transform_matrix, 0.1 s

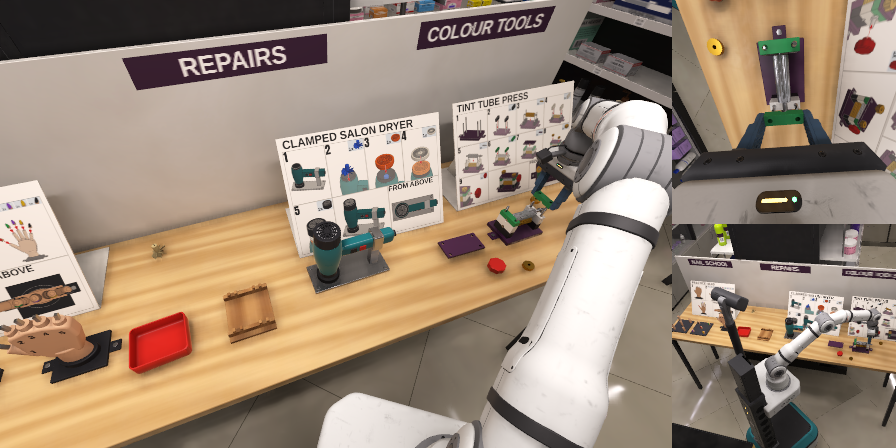R 724 -205 109, 0 -1 -100, 83 57 -1, 53. Base. Camera 1 170 669, 65 17 -74, 25 -97 0
matrix: -0.565 0.825 -0.003 0.724 0.825 0.565 -0.006 -0.205 -0.003 -0.006 -1.000 0.109; gripper: 0.053
base: 0.000 0.000 0.000

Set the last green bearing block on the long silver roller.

matrix: -0.572 0.820 0.003 0.725 0.820 0.572 0.004 -0.205 0.002 0.005 -1.000 0.108; gripper: 0.042
